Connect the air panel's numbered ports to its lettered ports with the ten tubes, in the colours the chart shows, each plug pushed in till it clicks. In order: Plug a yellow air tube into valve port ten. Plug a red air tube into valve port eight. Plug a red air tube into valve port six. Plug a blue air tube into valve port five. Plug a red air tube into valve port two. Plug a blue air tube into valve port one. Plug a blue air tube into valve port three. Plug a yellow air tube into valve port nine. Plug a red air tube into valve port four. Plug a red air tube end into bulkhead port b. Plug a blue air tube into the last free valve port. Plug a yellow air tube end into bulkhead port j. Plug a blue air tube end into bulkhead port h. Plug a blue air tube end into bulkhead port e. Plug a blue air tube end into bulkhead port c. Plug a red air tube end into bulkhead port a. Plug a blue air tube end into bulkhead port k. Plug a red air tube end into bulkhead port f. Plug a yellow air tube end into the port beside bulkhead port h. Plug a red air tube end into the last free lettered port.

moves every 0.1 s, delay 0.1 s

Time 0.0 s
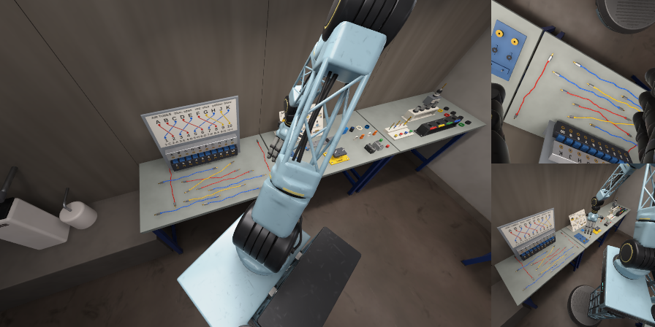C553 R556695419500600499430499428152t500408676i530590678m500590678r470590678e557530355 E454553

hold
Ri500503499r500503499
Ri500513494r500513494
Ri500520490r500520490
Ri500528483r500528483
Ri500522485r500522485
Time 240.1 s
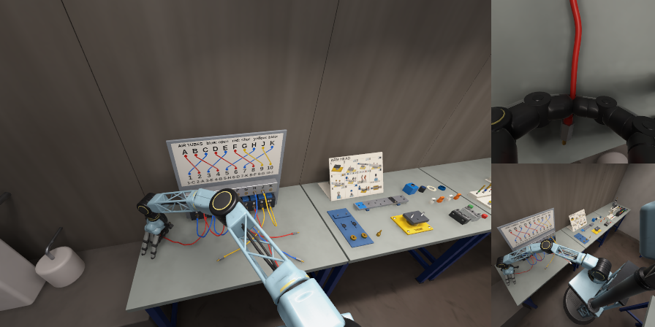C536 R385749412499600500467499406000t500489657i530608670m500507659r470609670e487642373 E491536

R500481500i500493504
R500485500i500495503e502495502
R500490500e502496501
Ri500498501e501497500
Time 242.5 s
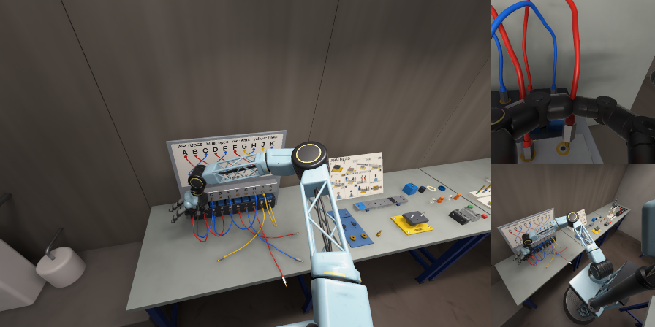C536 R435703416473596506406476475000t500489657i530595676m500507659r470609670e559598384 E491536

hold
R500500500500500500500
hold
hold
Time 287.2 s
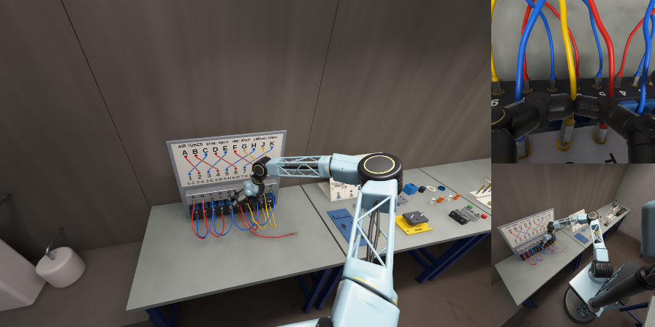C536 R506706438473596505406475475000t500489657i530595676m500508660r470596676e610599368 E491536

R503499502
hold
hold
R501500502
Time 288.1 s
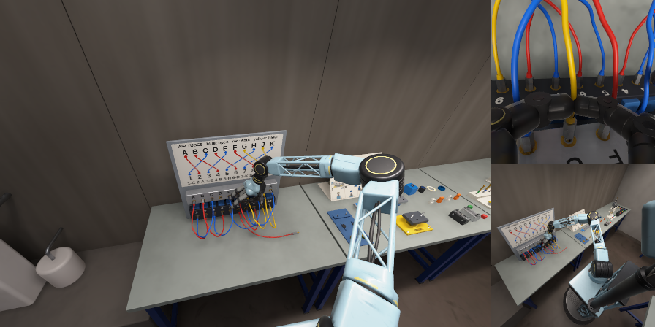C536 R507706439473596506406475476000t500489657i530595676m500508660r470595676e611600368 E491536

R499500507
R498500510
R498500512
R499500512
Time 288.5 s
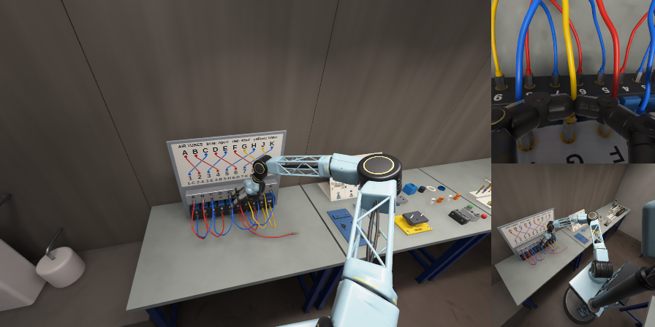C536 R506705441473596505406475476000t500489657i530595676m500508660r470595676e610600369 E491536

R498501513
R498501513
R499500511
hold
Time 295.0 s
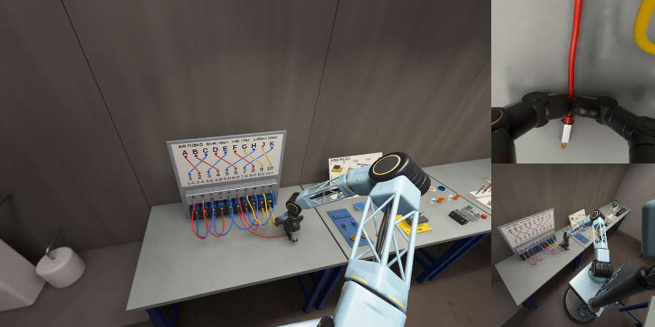C536 R566752418499600503475497597000t500487658i530609668m500508658r470610668e618594361 E491536

R503502497494500499500i500492505r500492505
R503498497t500518487r500492505
R502494497t500519487m500475483
R501488499i500492505r500492505
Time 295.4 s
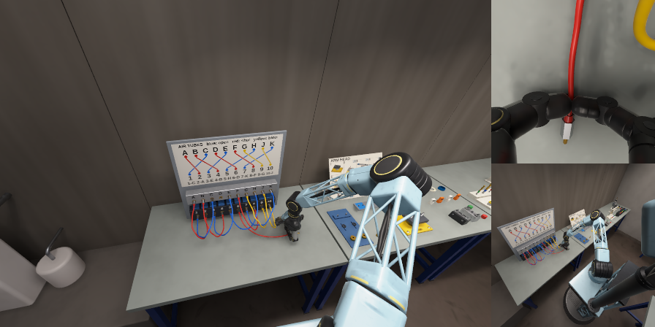C536 R567750417500600501475499597000t500487659i530606670m500508659r470607670e618594361 E491536

R500484500i500491504r500494503
R500483500498500499500i500493503r500496502e501492496
R500486500t500519486r500497501e502494496
R500491500i500498501r500497501
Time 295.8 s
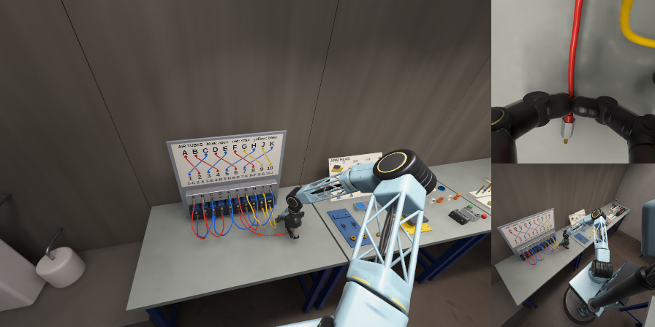C536 R567744417501600498475502597000t500487659i530596675m500508659r470600674e618590359 E491536

Rr500497501
Rr500496501
hold
hold
R500494499
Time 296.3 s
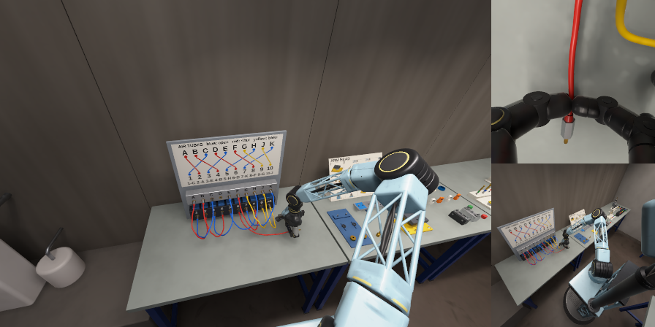C536 R567743417501600498475502597000t500487659i530595676m500508659r470594676e619589358 E491536

R500486498500499500500
R499471494501496500500
R498456490502494501500e505467477
R493445483503491501500e506459470
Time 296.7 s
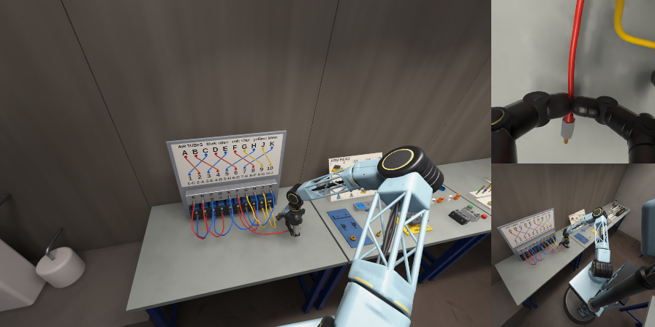C536 R567736416501600498472502596000t500487659i530594676m500508659r470594676e619584355 E491536

R489442477503487500500e503456467
R479445473503481500500e498457468
R469451470503477500500e495463471
R458460471503475501500e492471479
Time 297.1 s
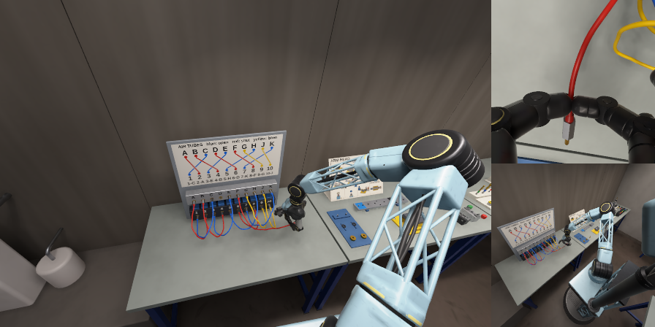C536 R562713408500600504454496589000t500487659i530594676m500508659r470594676e619565342 E491536

R449469474503473501500e489480490
R441478479503472502500e487489501
R437484483504471502500e485497510
R435490489504471503500e485505519
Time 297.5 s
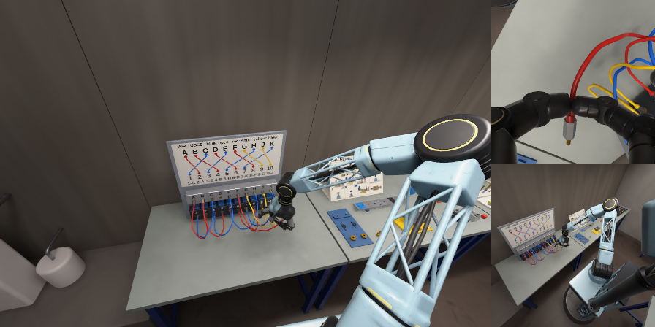C536 R541698397496600509424491564000t500487659i530594676m500508659r470594676e614555337 E491536

R434493496503472504500e484513526
R434497505503473504500e484521531
R435500511503473505500e484528535
R436502518503475505500e483534538
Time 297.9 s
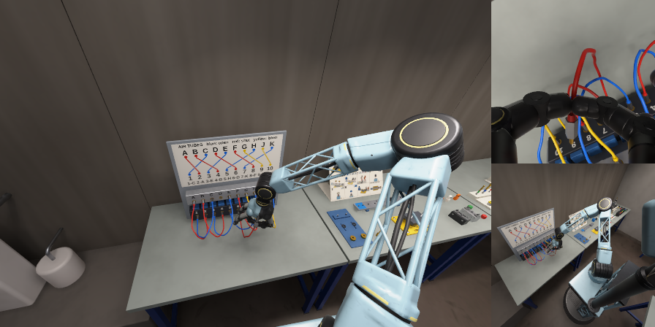C536 R513695395488599511405485527000t500487659i530594676m500508659r470594676e606559347 E491536

R439505524503476505500e481539539
R443509531502478505500e479544539
R448511538502481505500e478546537
R459513542501487504500m500475482e478543532
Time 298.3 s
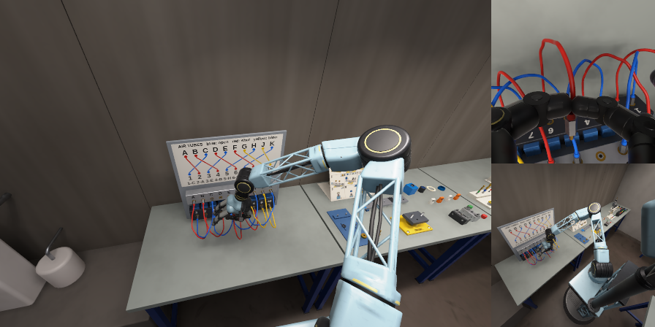C536 R486697405478597508403479490000t500487659i530594676m500507659r470594676e598575364 E491536

R471515542501492503500e480537525
R483512534501496502500e485528517
R492508523e491516509
R498504513e496507504
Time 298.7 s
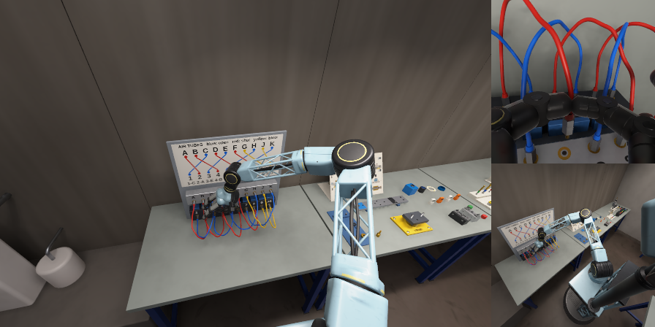C536 R472703421473596504406475476000t500487660i530594676m500507659r470594676e589592375 E491536

R500501505501500500500
R500500501
R500500500501500500500
hold
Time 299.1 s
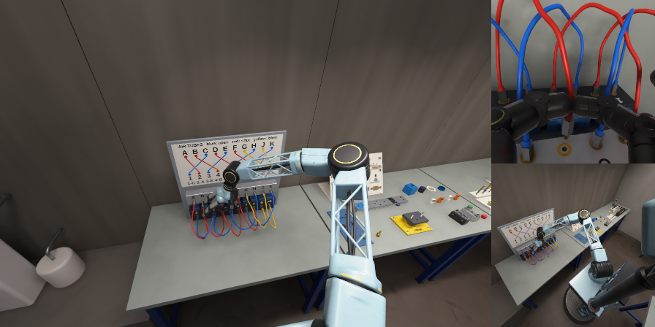C536 R472704424473596505406475476000t500487660i530594676m500507659r470594676e588594377 E491536

hold
hold
R500498504
R500497508
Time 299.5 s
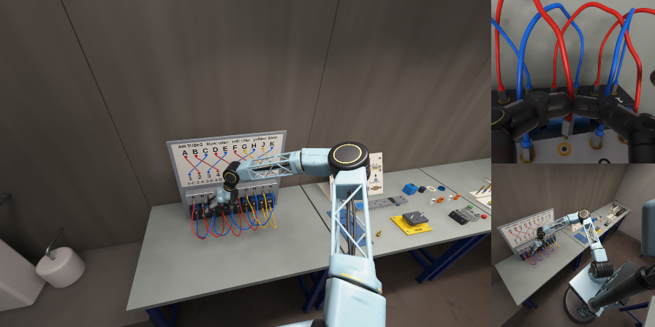C536 R472704424473596505406475475000t500487660i530594676m500507659r470594676e588594377 E491536

R499498510
R499499510
R498501510
R498503509
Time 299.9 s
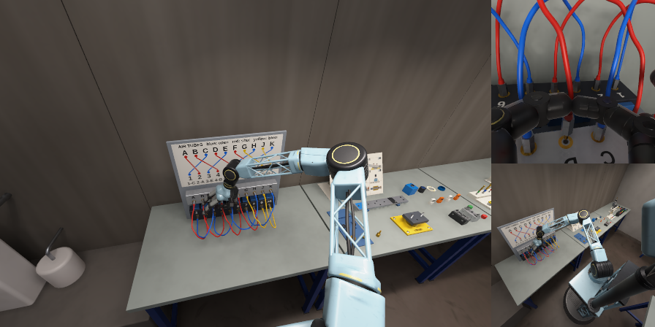C536 R471704428473596505406475475000t500487659i530594676m500507659r470594676e587595377 E491536

R498503507
R498502506
R500502504
R502503504501500500500
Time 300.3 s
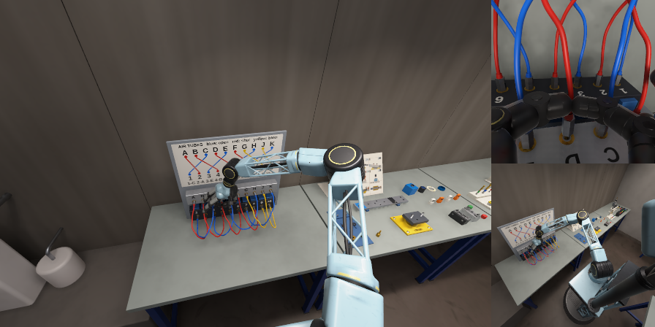C536 R470705431473596505406475476000t500487659i530594676m500507659r470594676e585596378 E491536

hold
R501501502
R501501502
Re502505501
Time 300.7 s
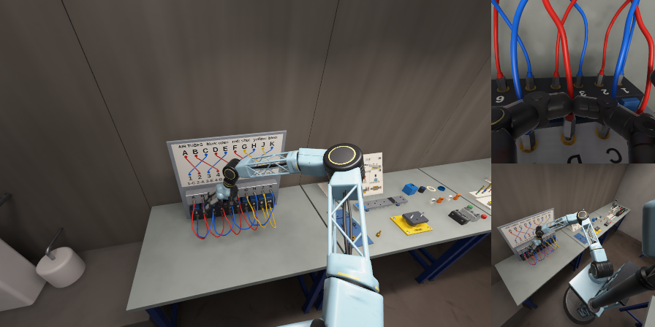C536 R471705432473596506406475475000t500487660i530594676m500508659r470594676e585596379 E491536

Rt500519486
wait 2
Rm500474482
hold
R499500505
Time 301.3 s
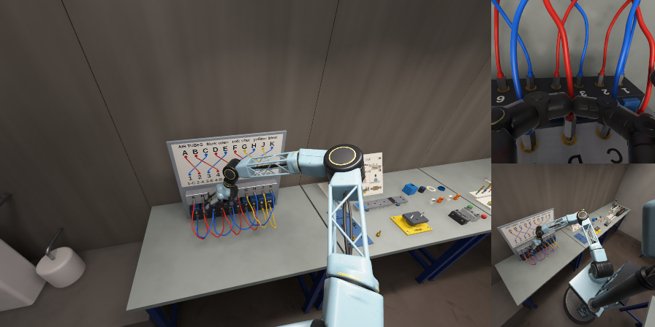C536 R471705432473596506406475475000t500487660i530594676m500507659r470594676e586597379 E491536

R497499508t500520486
R497499511
R497500512
R498500514
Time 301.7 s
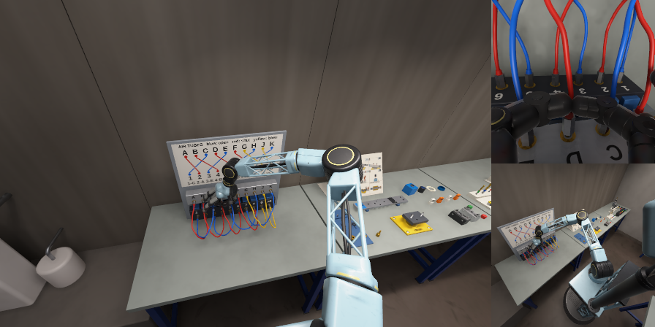C536 R470705434473596506406475476000t500487660i530594676m500507659r470594676e584598379 E491536

R498500515
R499500514
R499501512t500520485
R499501512
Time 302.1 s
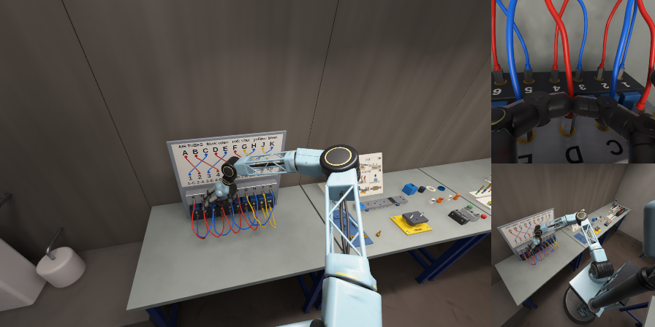C536 R469705436473596505406476476000t500488660i530594676m500507659r470594676e583598380 E491536

hold
hold
R501501506t500519485r500501500
R501501502t500513489i500508496m500482488r500508496
R502501500t500501495i500517491m500499497r500520489
